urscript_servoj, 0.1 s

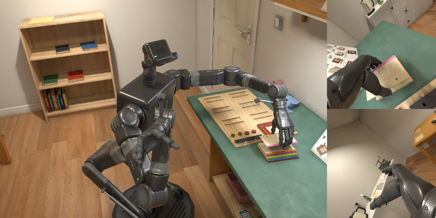R joints 60 33 -3 137 128 113 -84, 381 -480 391, 78 -62 4, -62 -78 0, 96, tips 15 -12 123, 21 106 124, 4 106 125, -13 107 122, -28 104 102. L joints 97 39 -81 72 102 -62 -25, 636 174 72, -2 -2 -100, -58 81 -1, 84, tips 15 2 125, 21 -98 126, 4 -96 125, -13 -95 121, -27 -93 108. Torso joints 180. Base. Camera 758 -1066 955, -44 74 -51, 88 48 -6
servoj([1.0552, 0.5706, -0.0494, 2.3949, 2.2254, 1.9733, -1.4705]) # right
rq_move(0) # right
set_thumb([0.015, -0.012, 0.123]) # right
set_index([0.021, 0.106, 0.124]) # right
set_middle([0.004, 0.106, 0.125]) # right
set_ring([-0.013, 0.107, 0.122]) # right
set_little([-0.028, 0.104, 0.102]) # right
servoj([1.6843, 0.6869, -1.4210, 1.2544, 1.7853, -1.0744, -0.4407]) # left
rq_move(32) # left
set_thumb([0.015, 0.002, 0.125]) # left
set_index([0.021, -0.098, 0.126]) # left
set_middle([0.004, -0.096, 0.125]) # left
set_ring([-0.013, -0.095, 0.121]) # left
set_little([-0.027, -0.093, 0.108]) # left
set_torso([0.180])
set_base([0.000, 0.000, 0.0000])

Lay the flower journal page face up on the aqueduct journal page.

servoj([1.6832, 0.6899, -1.4209, 1.2579, 1.7845, -1.0726, -0.4401]) # left
rq_move(71) # left
set_thumb([0.015, -0.002, 0.125]) # left
set_middle([0.004, -0.094, 0.125]) # left
set_ring([-0.012, -0.093, 0.121]) # left
set_little([-0.028, -0.095, 0.107]) # left
